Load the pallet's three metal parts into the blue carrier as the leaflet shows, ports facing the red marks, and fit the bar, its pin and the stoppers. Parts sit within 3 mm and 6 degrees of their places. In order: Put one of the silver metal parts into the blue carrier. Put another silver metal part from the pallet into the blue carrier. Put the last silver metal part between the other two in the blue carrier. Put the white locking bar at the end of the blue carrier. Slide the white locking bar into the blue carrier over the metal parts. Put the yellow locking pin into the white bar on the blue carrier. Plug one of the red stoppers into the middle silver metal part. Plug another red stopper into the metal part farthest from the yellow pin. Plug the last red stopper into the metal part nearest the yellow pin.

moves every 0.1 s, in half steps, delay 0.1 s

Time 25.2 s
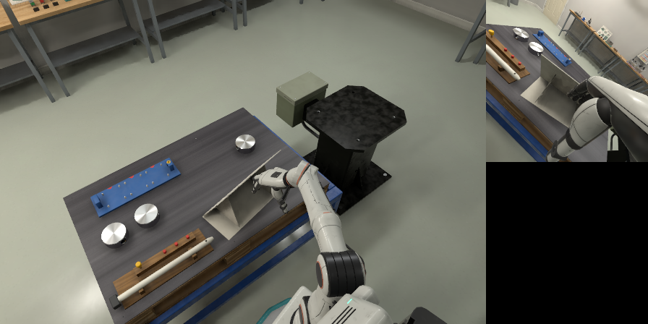C550 R511785437500600501426500567136t521485675i530648677m506649678r482650673l460647646e545691319

hold
R500494500
R500482500e500482500
R500466498e500464500
R500452498e500456498
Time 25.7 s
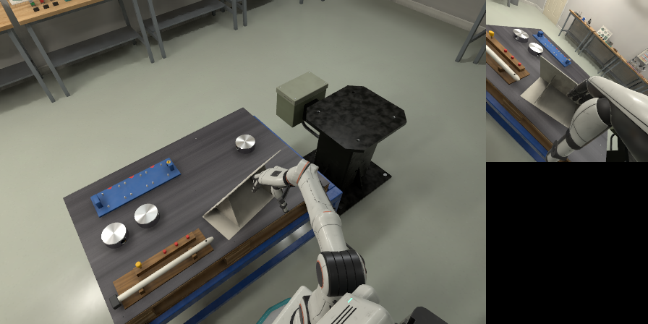C550 R511782437500600501426500567136t521485675i530648677m506649678r482650673l460647646e545690319

R500448498e500458498
R500452500e500460500
R500456500e500460500
R500460500e500460500
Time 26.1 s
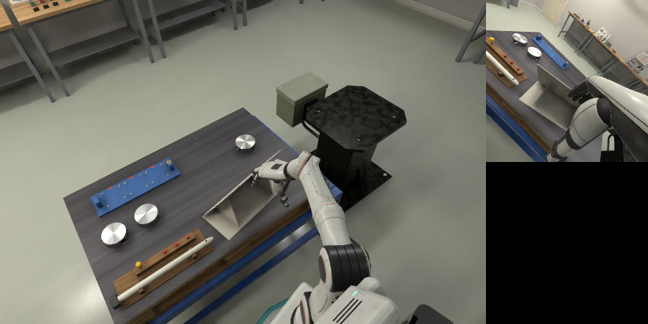C550 R511771437500600501426500567136t521485675i530648677m506649678r482650673l460647646e545680319

R500460500e500460500
R500466500e500460502
R500482498e500468504
hold
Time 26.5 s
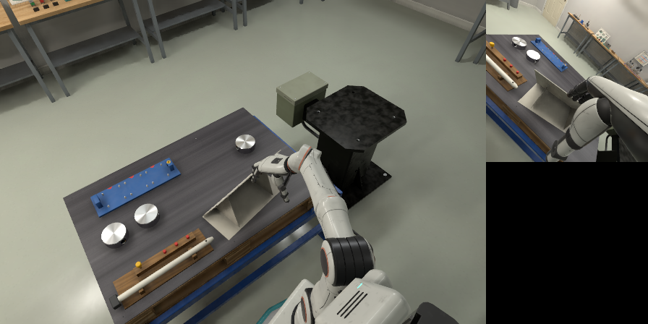C550 R511764437500600501426500567136t521485675i530648677m506649678r482650673l460647646e545671319

hold
hold
hold
R502498500
B500497499
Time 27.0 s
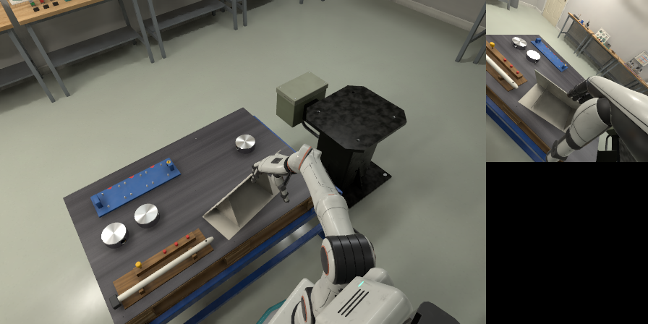C550 R511764437500600501426500567136t521485675i530648677m506649678r482650673l460647646e545670319

B501490497
B503481495
B504472493
B504463490
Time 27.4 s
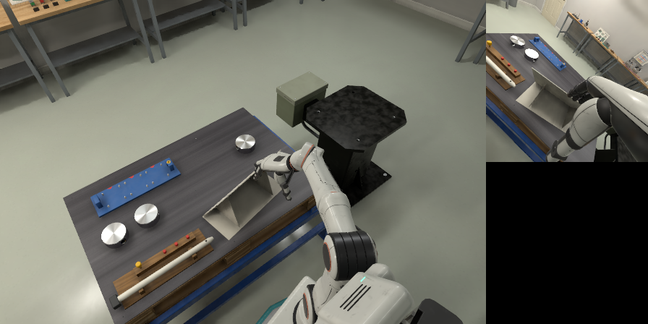C550 R514764440500600501427500568136t521485675i530648677m506649678r482650673l460647646e547670323

B505455488
B506449486
B507444485
B507439483
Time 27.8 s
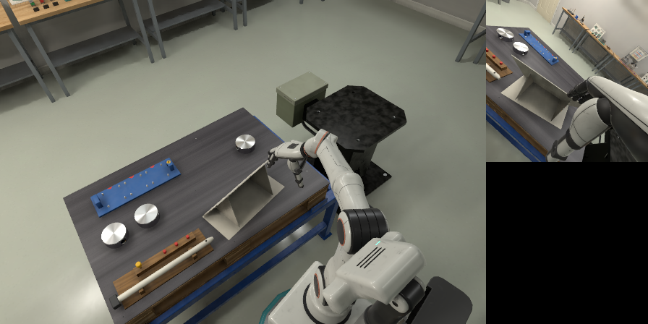C550 R530764457500600501429500570136t521485675i530648677m506649678r482650673l460647646e559670339

B507435482
B507432482
B508430482
B508431481
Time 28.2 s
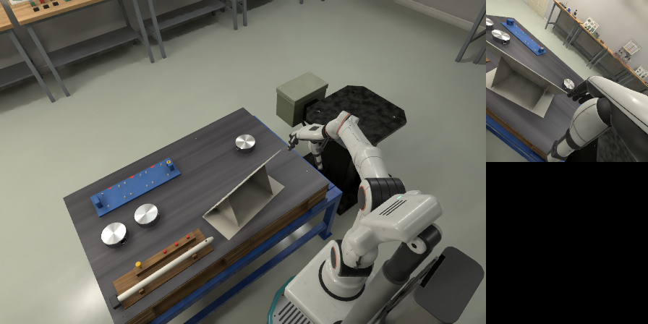C550 R555764481500600501433500574136t521485675i530648677m506649678r482650673l460647646e577670361

B507433481
B507436482
B507440484
B506445485
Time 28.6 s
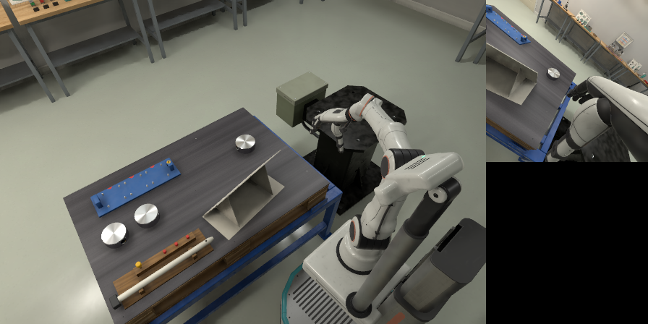C550 R583764505500600500437500578136t521485675i530648677m506649678r482650673l460647646e598670384

B506451487
B505458489
B504465490
B503474493
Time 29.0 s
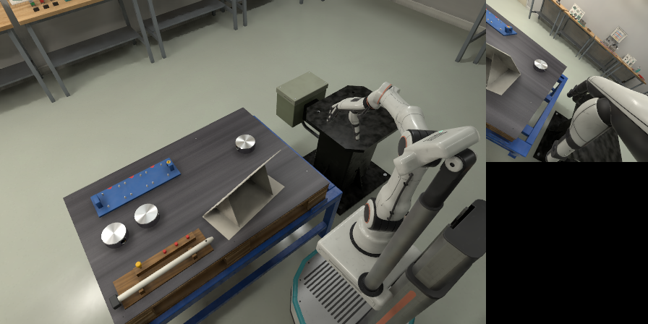C550 R604764522500600500440500580136t521485675i530648677m506649678r482650673l460647646e614670400

B502482495
B501491498
hold
hold
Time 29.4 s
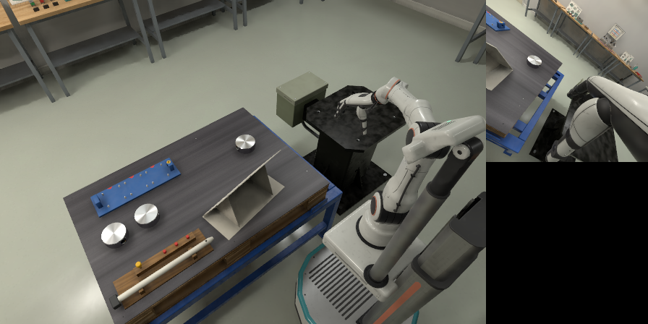C550 R612764528500600500442500581136t521485675i530648677m506649678r482650673l460647646e620670406

hold
hold
R481506506t500503501i500497501m500496500r500496500l500497501
R461516512500498500500t500504501i500495501m500495500r500495500l500497502
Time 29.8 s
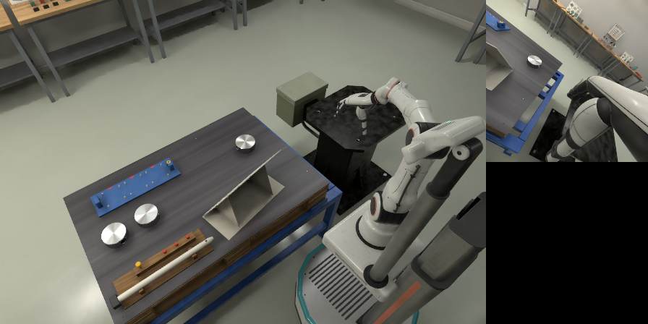C550 R611764528500600501442500581136t521485675i530648677m506649678r482650673l460647646e620670406

R444524518t500504501m500495500r500495500
R433526521500498500500t500504501i500497500m500496500r500497500
R423530524502496500500t500506501i500498500m500499500l500498501
R412536529t500502500i500499500m500499500l500501500
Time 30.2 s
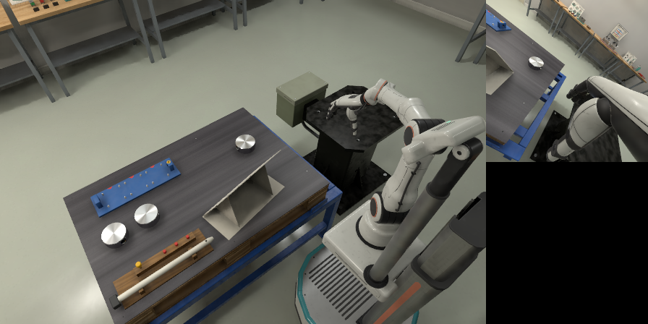C550 R600769531501600499441501580133t521489677i530643678m506643678r482644673l460644648e620670411

R408538530502496502500l500499501
R406538530502496502500
R404538530502496502500t500499500
R406536528
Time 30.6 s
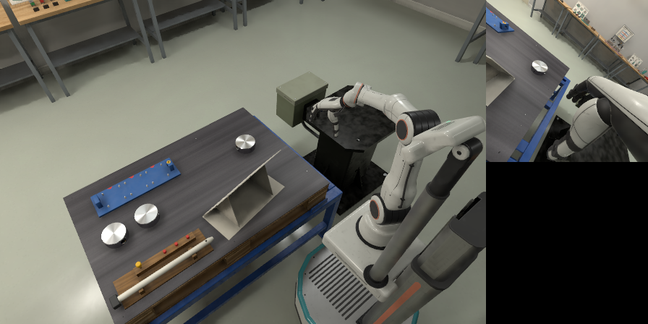C550 R581777538501600499438501579129t522491677i530642678m506643678r482643673l460643648e618671422

R406536530504496502500
R408536530504496502500
R408536530
R406536528502496504500
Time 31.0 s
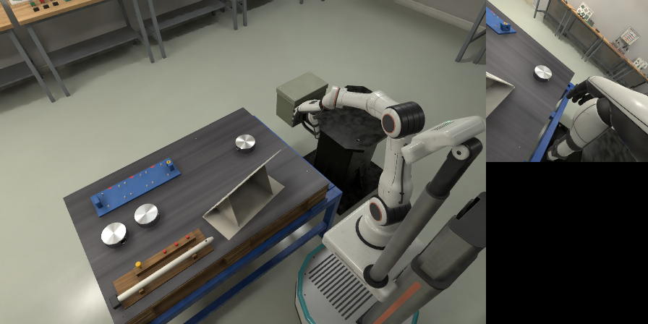C550 R560786544502600499436502577130t521491677i530642678m506643678r482643673l460642648e611675434

R406536530
R408536530504496502500
R406536530504496502500
R406536528
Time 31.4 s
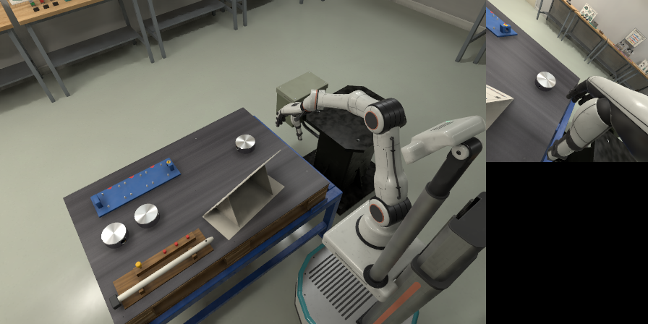C550 R540794551501600499434502575130t521491677i530642678m506643678r482643673l460642648e602682446

R408534530504498502500
R408534530504496502500
R408536530
R406536530504496504500
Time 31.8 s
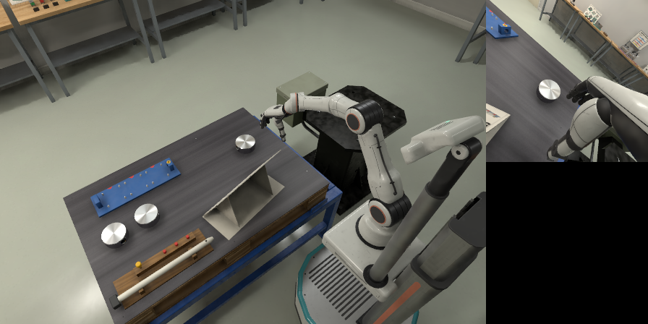C550 R520803558502600499432502573130t521491677i530642678m506643678r482643673l460642648e591692457

R406536530502496504500
R408536530502496502500
R412536531
R417536527504498504500
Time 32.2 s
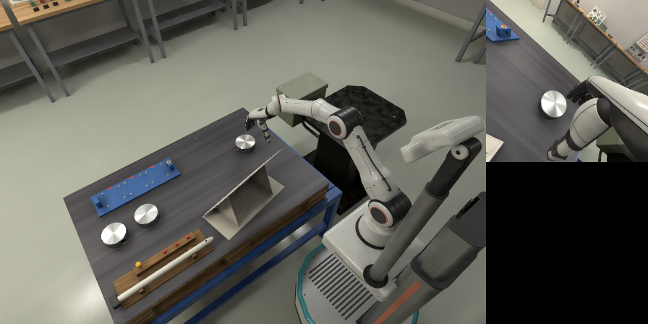C550 R499811564502600498430502571130t521491677i530642678m506643678r482643673l460642648e579707466

R431534523504498504500
R444530518504498504500
R462524516504498502500
R475520509
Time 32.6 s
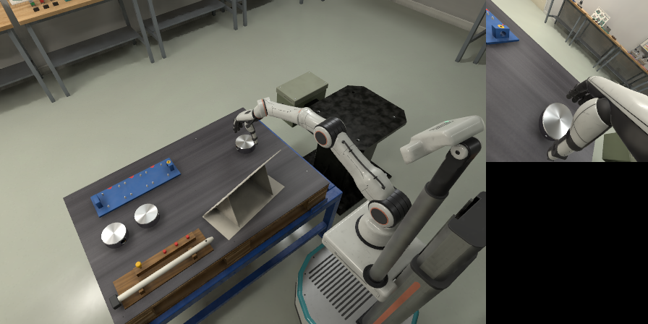C550 R483819569501600499429502570130t521491677i530642678m506643678r482643673l460642648e570724471

R487510505
hold
hold
hold
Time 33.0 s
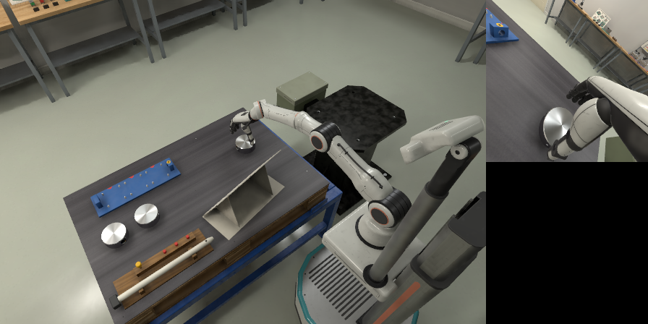C550 R480822570501600500428501570130t521491677i530642678m506643678r482643673l460642648e568730472

R502498500
hold
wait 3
R504496498
hold
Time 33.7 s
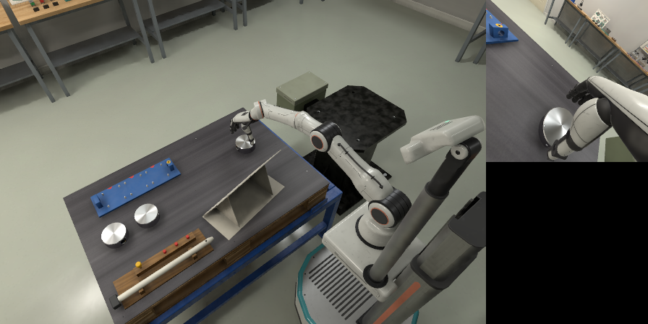C550 R480822570500600500428500570130t521491677i530642678m506643678r482643673l460642648e568730472

R502496500
hold
R502498498
R502498498
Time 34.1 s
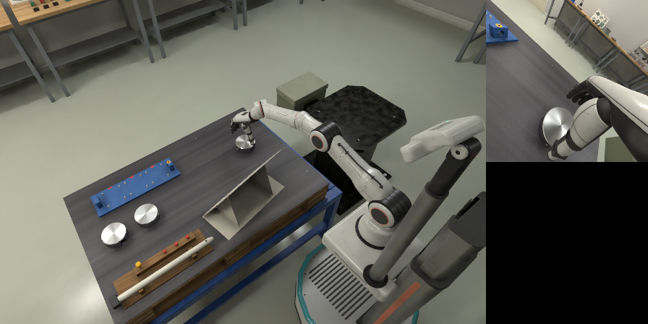C550 R480822571500600500428500570130t521491677i530642678m506643678r482643673l460642648e568730472

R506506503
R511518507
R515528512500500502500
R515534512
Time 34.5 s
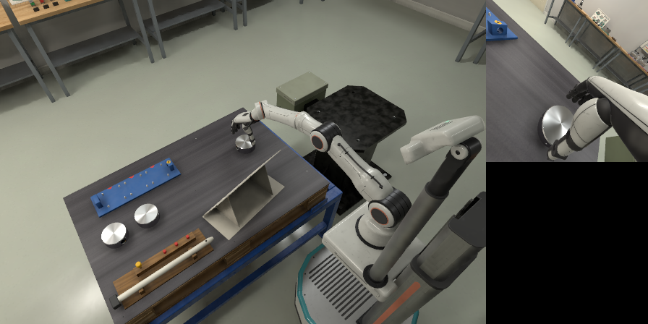C550 R481825572500600500428500570130t521491677i530642678m506643678r482643673l460642648e569731473

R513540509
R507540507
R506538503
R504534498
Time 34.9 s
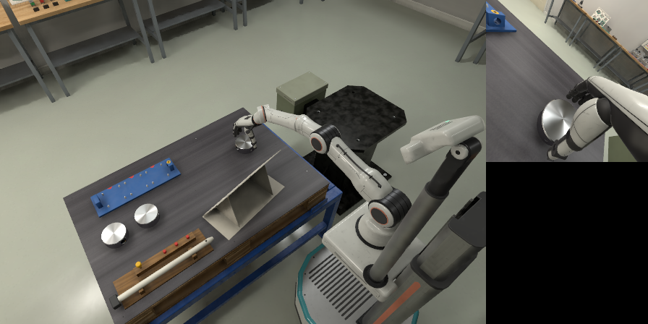C550 R483834574500600500428500570130t521491677i530642678m506643678r482643673l460642648e569736475

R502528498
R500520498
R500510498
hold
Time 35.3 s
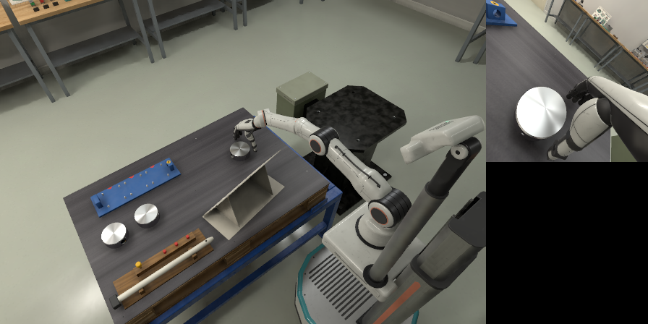C550 R483840574500600500428500570130t521491677i530642678m506643678r482643673l460642648e569740476

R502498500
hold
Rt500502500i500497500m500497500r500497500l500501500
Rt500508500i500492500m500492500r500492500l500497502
